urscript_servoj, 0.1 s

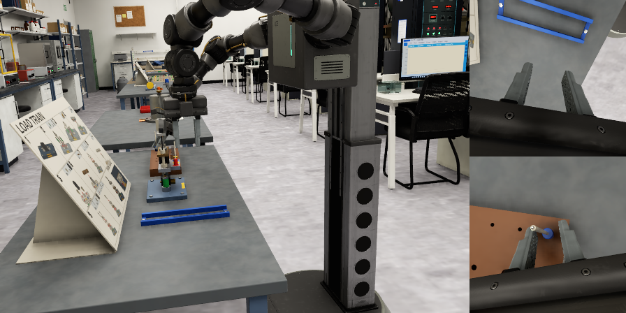R joints 74 66 -122 82 -9 -1 -89, 553 -523 810, 55 16 -82, 29 -96 0, 30. L joints 109 34 -122 110 -65 8 -108, 499 263 991, 0 0 -100, -100 2 0, 42. Torso joints 793. Base. Camera 623 1394 1242, -21 -94 -25, -97 23 -5
servoj([1.2954, 1.1507, -2.1232, 1.4392, -0.1541, -0.0254, -1.5613]) # right
rq_move(184) # right
servoj([1.9028, 0.5919, -2.1325, 1.9183, -1.1293, 0.1343, -1.8865]) # left
rq_move(158) # left
set_torso([0.793])
set_base([0.000, 0.000, 0.0000])

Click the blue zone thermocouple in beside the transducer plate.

servoj([1.2949, 1.1508, -2.1230, 1.4387, -0.1536, -0.0245, -1.5616]) # right
rq_move(254) # right
set_base([0.000, 0.000, -0.0004])
